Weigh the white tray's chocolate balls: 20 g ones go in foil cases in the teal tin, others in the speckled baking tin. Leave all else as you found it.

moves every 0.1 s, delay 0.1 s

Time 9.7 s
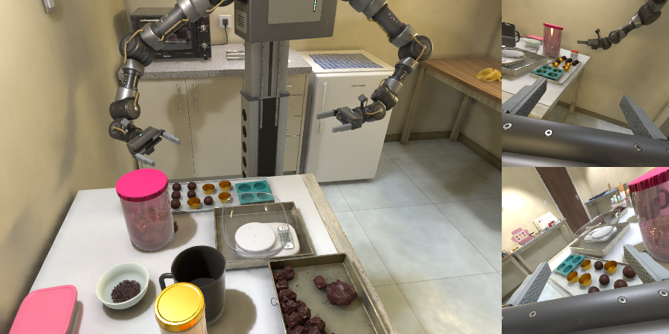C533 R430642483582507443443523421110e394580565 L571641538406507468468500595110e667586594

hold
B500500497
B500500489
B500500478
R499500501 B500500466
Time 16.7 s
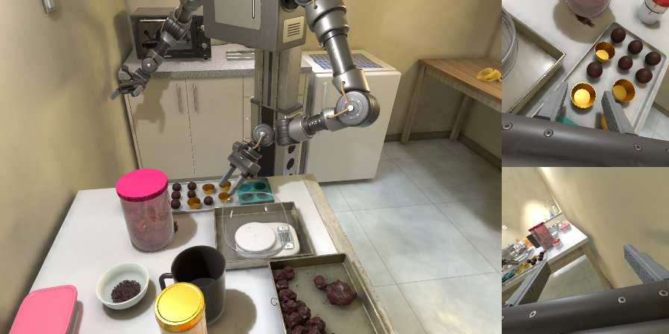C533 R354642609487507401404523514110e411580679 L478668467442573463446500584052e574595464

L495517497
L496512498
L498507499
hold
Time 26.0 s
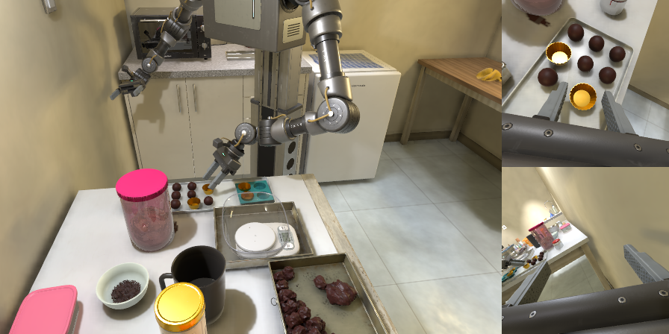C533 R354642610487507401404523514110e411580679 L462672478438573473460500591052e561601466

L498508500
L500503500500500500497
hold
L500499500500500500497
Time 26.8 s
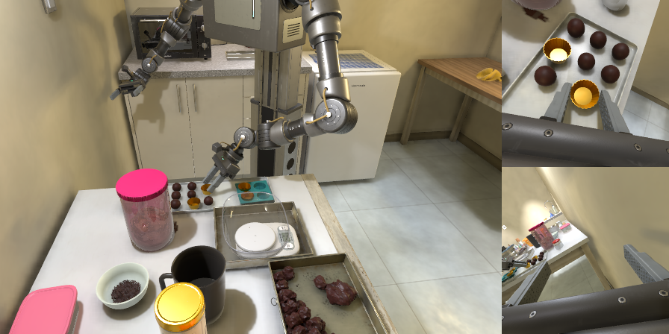C533 R354642609487507401404523514110e411580679 L461674478438573473460499592042e560602467

L514495497500498500500
L528489495500495500500
L542483492499493500496
L548481492499492500509
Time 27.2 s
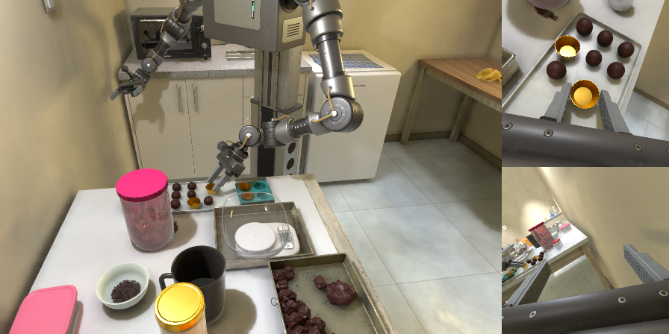C533 R354642609487507401404523514110e411580679 L470671477439573470455500589042e568600466

L551480490499491500500
L552481490500490500500
L552485490500490500500
L552490490500491501500
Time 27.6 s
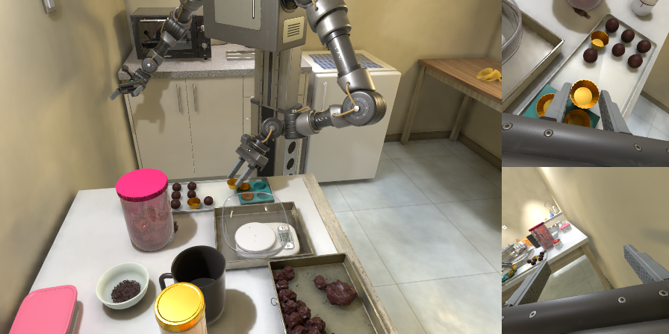C533 R354642610487507401404523514110e411580679 L489664473443574463445500583042e583594467

L550499490500492501500
L545508491499493500500
L535515493e514491503
L524517496500497500500
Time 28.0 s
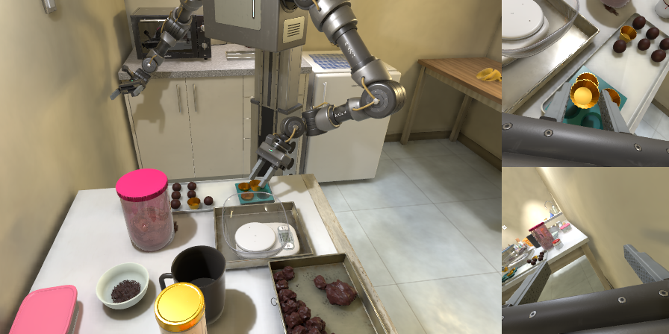C533 R354642610487507401404523514110e411580679 L506665470446573457438500578042e593588469

L513512497
L505506499
hold
hold
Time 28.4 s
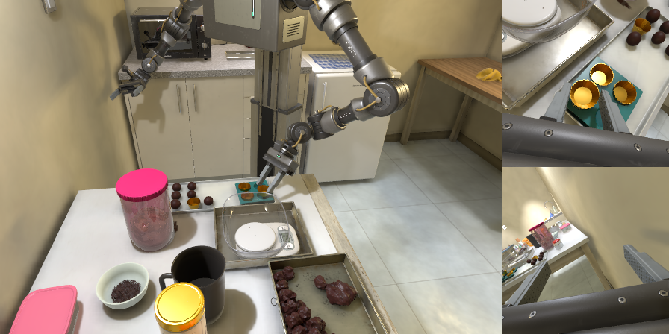C533 R354642609487507401404523514110e411580679 L510669469447573457437499577042e594588469

L500506501
L500511500
L500514500
L500510500500500499510
L500506500500500499507
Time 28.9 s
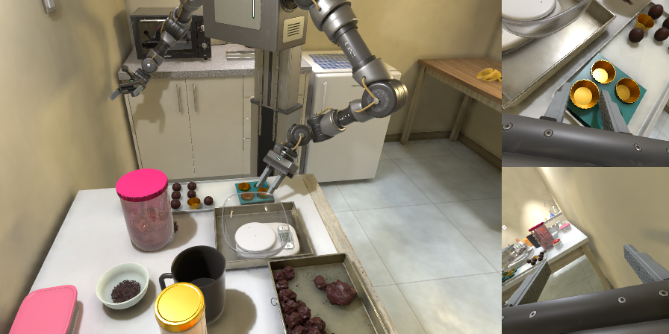C533 R354642609487507401404523514110e411580679 L510672469447573457437499577042e593589469

hold
hold
hold
hold
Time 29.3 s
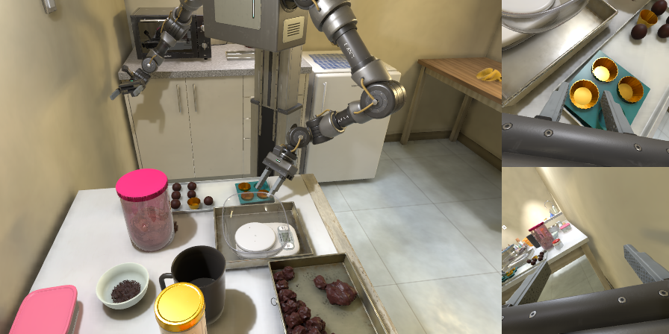C533 R354642609487507401404523514110e411580679 L510673469447573457437500577049e592590470

L492487499
L483475497500500500503
L469469494
L459473492
L451482491499500501500
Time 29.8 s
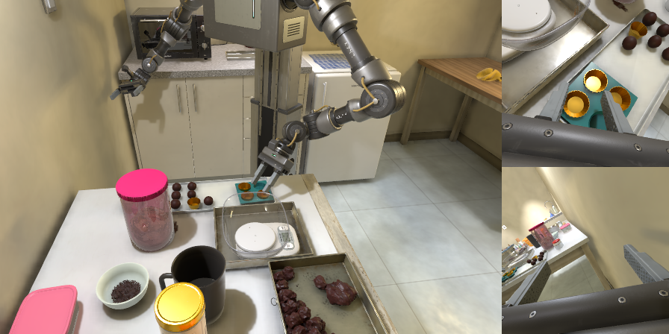C533 R354642610487507401404523514110e411580679 L504666468447573457437500577052e591589468

L447489490
L446498491
L445502490e456515492
L445506491
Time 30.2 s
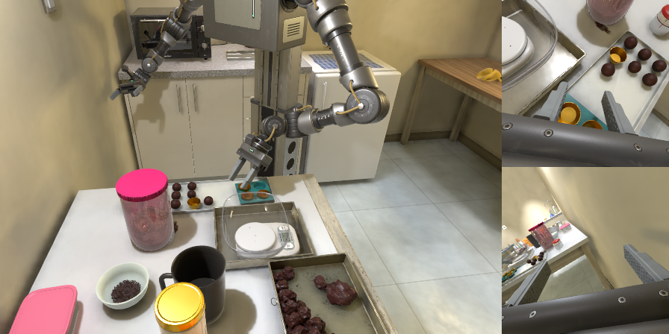C533 R354642609487507401404523514110e411580679 L482662464447573456437500577052e575596465

L446507490
L450509491500499500500
L455510492
L463511494
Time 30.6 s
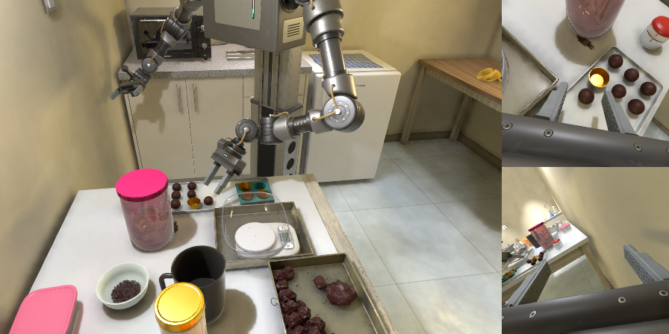C533 R354642609487507401404523514110e411580679 L462665461447572456436500577052e559601465

L473510495
L485507497
L494503499
hold
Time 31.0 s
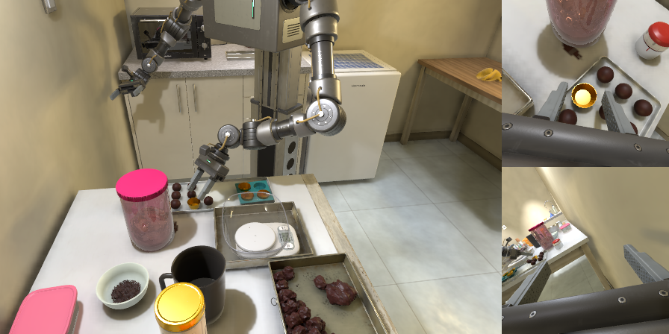C533 R354642609487507401404523514110e411580679 L453668459447573456436500577052e552603466

hold
hold
hold
L499508498
L497516497500500501497
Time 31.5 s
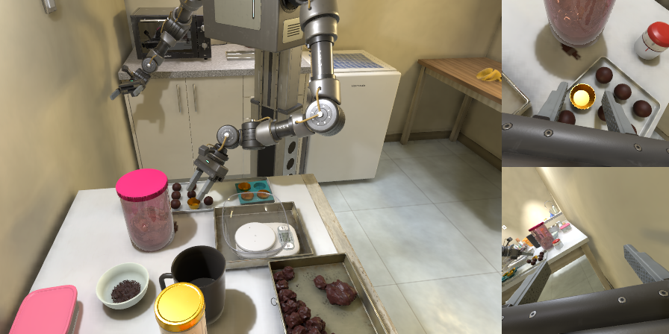C533 R354642610487507401404523514110e411580679 L453668459447572456436500577052e552603466

L497518497
L497514499
L499507499
L500503500500500500497
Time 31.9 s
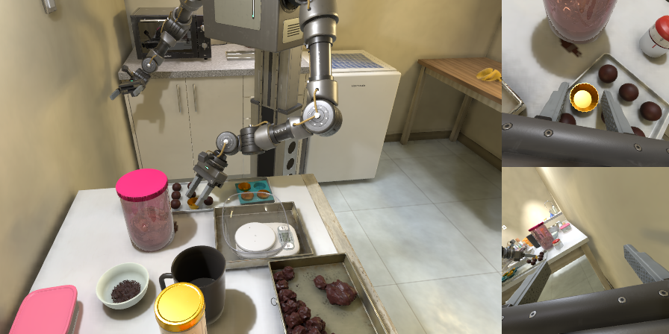C533 R354642609487507401404523514110e411580679 L451674458447572456436500577049e550604468

hold
L500500500500500500497
hold
hold
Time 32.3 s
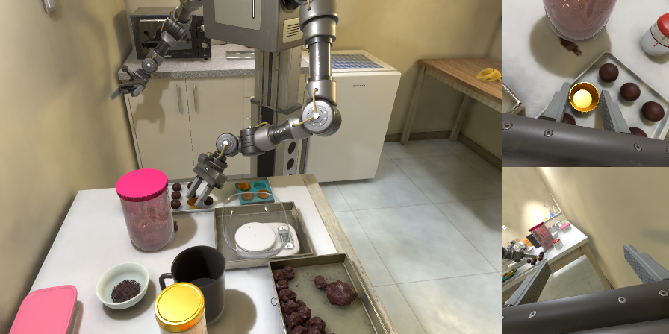C533 R354642609487507401404523514110e411580679 L452674458447572456436500577044e550604468

hold
L507486503
L516473507
L529464512500501500500
L538467516
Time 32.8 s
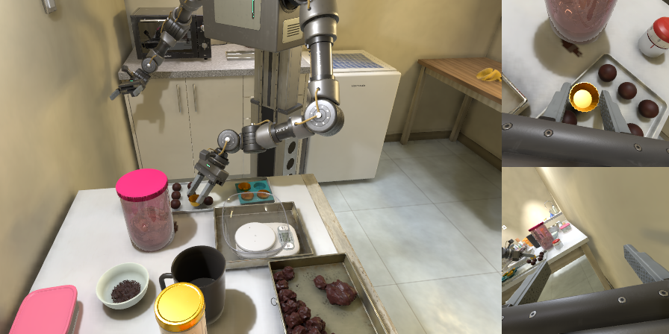C533 R354642609487507401404523514110e411580679 L454670459447572456436500577044e553603467

L546475520
L550486522500501500500
L553498523
L553505522
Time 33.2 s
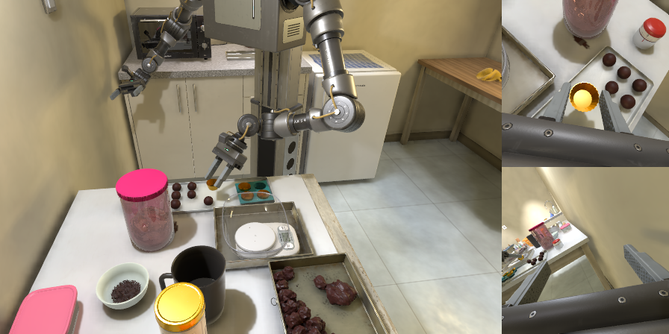C533 R354642609487507401404523514110e411580679 L472660467446572457437499578044e570598465

L554510523
L553512523499501500500
L550513521
L546514519
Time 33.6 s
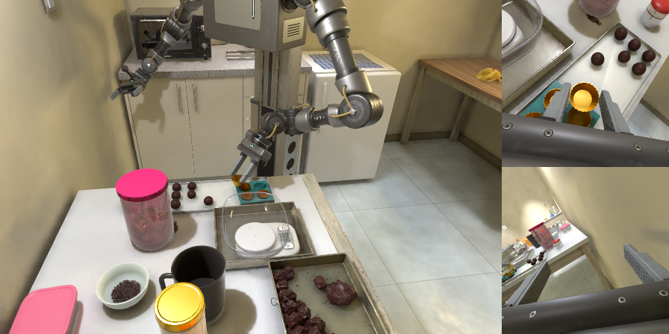C533 R354642609487507401404523514110e411580679 L490662475446572457438500578044e580598470

L537514516
L528514512
L515509506
hold
